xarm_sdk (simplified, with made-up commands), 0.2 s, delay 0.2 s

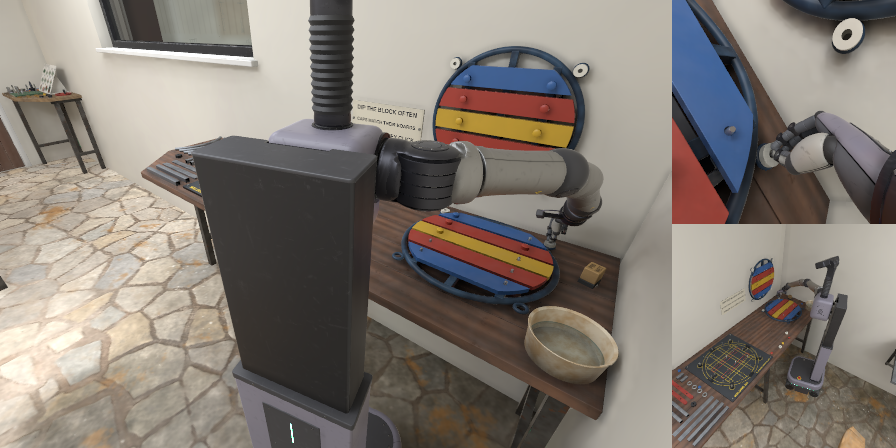R 569 -486 42, 1 0 -100, 100 -1 1, 0, tips 13 38 101, 19 43 103, 5 43 103, -8 34 53. Base. Camera -454 -229 594, 78 35 -51, 41 -91 0
arm.set_servo_cartesian([569.0, -486.2, 41.7, 179.1, 0.0, 89.6])
arm.set_gripper_position(0)
arm.move_thumb(12.6, 37.9, 101.5)
arm.move_index(18.7, 43.1, 103.3)
arm.move_middle(4.8, 43.0, 102.7)
arm.move_ring(-8.3, 34.0, 52.8)
base.move(0.0, 0.0, 0.0)

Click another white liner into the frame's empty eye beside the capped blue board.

arm.set_servo_cartesian([564.6, -486.7, 56.2, 179.9, 0.2, 89.9])
arm.set_gripper_position(15)
arm.move_thumb(12.6, 31.5, 104.2)
arm.move_index(19.7, 47.7, 104.9)
arm.move_middle(5.4, 47.7, 104.6)
arm.move_ring(-8.3, 34.0, 55.2)
base.move(0.1, -0.1, 0.0)
